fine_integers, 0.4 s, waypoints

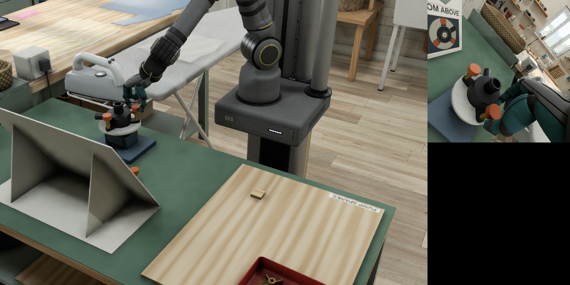R 386 -239 135, -1 0 -100, -3 -100 0, 17, tips 12 18 104, 13 60 106, 6 37 61. Base. Camera 1377 570 811, -74 -41 -53, -49 87 1
38604,-23864,13479,31405,-500,-91,1739,1235,1829,10448,1283,6001,10561,551,3656,6131,0,0,0

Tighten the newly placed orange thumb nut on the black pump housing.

38545,-23775,13497,29764,10223,-79,1706,1246,1761,10451,1281,5963,10562,549,3698,6198,-1,-18,1
